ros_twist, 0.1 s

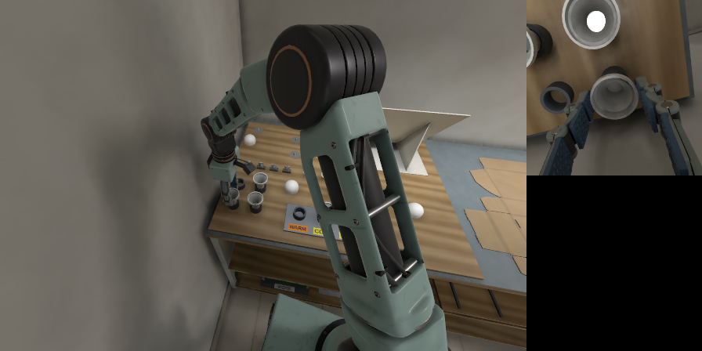R 362 409 86, 0 0 -100, -99 -15 0, 54. Base. Camera -7 161 693, 61 22 -77, 34 -94 0

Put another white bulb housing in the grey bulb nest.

twist: {linear: {x: 0.000, y: 0.000, z: 0.060}, angular: {x: 0.00, y: 0.00, z: 0.00}}
gripper: {position: 0.049}
cmd_vel: {linear: {x: 0.000, y: 0.000}, angular: {z: 0.00}}
